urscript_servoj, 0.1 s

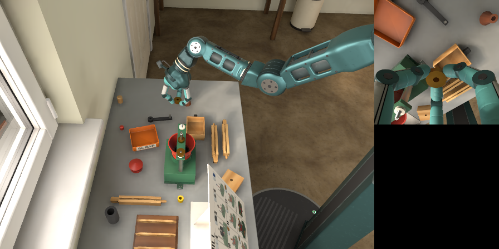R joints -3 35 65 29 -73 131, 616 83 193, 1 0 -100, -64 -77 0, 23, tips 0 -19 152, 17 10 152, -18 11 152. Torso joints 793. Base. Camera 165 759 1042, 32 -54 -78, -84 -54 3
servoj([-0.0598, 0.6172, 1.1381, 0.5119, -1.2694, 2.2864])
rq_move(215)
set_thumb([0.000, -0.019, 0.152])
set_index([0.017, 0.010, 0.152])
set_middle([-0.018, 0.011, 0.152])
set_torso([0.793])
set_base([0.000, 0.000, 0.0000])

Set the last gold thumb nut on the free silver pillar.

servoj([-0.0859, 0.6158, 1.1908, 0.5631, -1.3990, 2.1915])
rq_move(240)
set_thumb([0.000, -0.009, 0.148])
set_index([0.004, 0.004, 0.146])
set_middle([-0.006, 0.003, 0.145])
set_base([0.000, 0.000, 0.0001])
